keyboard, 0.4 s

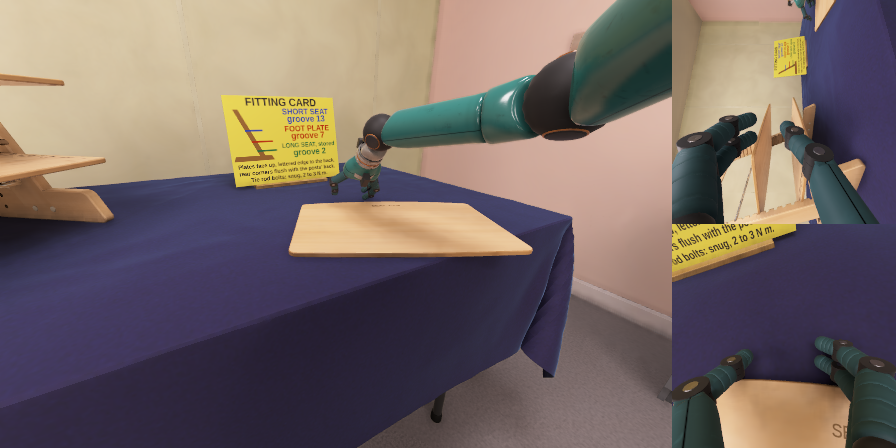R 40 203 741, -21 70 68, 97 10 20, 68, tips 0 -43 145, 12 42 147, -12 42 146. L -440 27 15, 9 2 100, -5 100 -1, 25, tips 0 4 152, 12 -38 147, -12 -38 147. Base. Head -46 22. Camera 238, 0 38 93, 100 0 0

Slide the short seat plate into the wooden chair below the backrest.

R> f3
